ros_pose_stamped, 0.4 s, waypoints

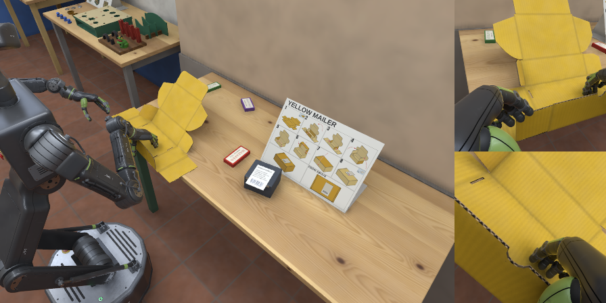R 406 -23 818, -3 -2 -100, 100 4 -4, 91, tips 15 -8 124, 21 99 125, 3 97 124, -13 91 122, -27 91 108. L 342 228 913, -6 -66 -75, -99 14 -4, 73, tips 15 -3 124, 21 -91 126, 4 -90 125, -13 -91 122, -27 -91 109. Base. Camera -73 -1050 1808, 51 51 -69, 71 -71 0
right_pose: {position: {x: 0.4064, y: -0.0227, z: 0.8176}, orientation: {x: -0.691, y: -0.723, z: 0.020, w: 0.005}}
right_gripper: {position: 0.0908}
right_thumb: {thumb_x: 0.0150, thumb_y: -0.0079, thumb_z: 0.1243}
right_index: {index_x: 0.0211, index_y: 0.0989, index_z: 0.1248}
right_middle: {middle_x: 0.0033, middle_y: 0.0968, middle_z: 0.1238}
right_ring: {ring_x: -0.0126, ring_y: 0.0908, ring_z: 0.1218}
right_little: {little_x: -0.0272, little_y: 0.0913, little_z: 0.1085}
left_pose: {position: {x: 0.3423, y: 0.2276, z: 0.9125}, orientation: {x: 0.608, y: -0.712, z: 0.245, w: 0.252}}
left_gripper: {position: 0.0727}
left_thumb: {thumb_x: 0.0149, thumb_y: -0.0029, thumb_z: 0.1244}
left_index: {index_x: 0.0212, index_y: -0.0906, index_z: 0.1255}
left_middle: {middle_x: 0.0039, middle_y: -0.0904, middle_z: 0.1253}
left_ring: {ring_x: -0.0128, ring_y: -0.0912, ring_z: 0.1219}
left_little: {little_x: -0.0272, little_y: -0.0907, little_z: 0.1086}
base: {forward: 0.0000, left: 0.0000, turn_left: 0.000}

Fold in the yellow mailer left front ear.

right_pose: {position: {x: 0.4026, y: -0.0234, z: 0.8073}, orientation: {x: -0.689, y: -0.723, z: 0.037, w: 0.019}}
right_gripper: {position: 0.0881}
right_thumb: {thumb_x: 0.0151, thumb_y: -0.0078, thumb_z: 0.1246}
right_index: {index_x: 0.0212, index_y: 0.0969, index_z: 0.1253}
right_middle: {middle_x: 0.0043, middle_y: 0.0942, middle_z: 0.1253}
right_ring: {ring_x: -0.0126, ring_y: 0.0906, ring_z: 0.1218}
right_little: {little_x: -0.0276, little_y: 0.0926, little_z: 0.1076}
left_pose: {position: {x: 0.3489, y: 0.2134, z: 0.8491}, orientation: {x: 0.620, y: -0.687, z: 0.258, w: 0.278}}
left_gripper: {position: 0.0731}
left_thumb: {thumb_x: 0.0150, thumb_y: -0.0034, thumb_z: 0.1244}
left_index: {index_x: 0.0213, index_y: -0.0904, index_z: 0.1255}
left_middle: {middle_x: 0.0040, middle_y: -0.0901, middle_z: 0.1253}
left_ring: {ring_x: -0.0127, ring_y: -0.0909, ring_z: 0.1219}
left_little: {little_x: -0.0277, little_y: -0.0929, little_z: 0.1078}
base: {forward: -0.0001, left: 0.0001, turn_left: 0.000}
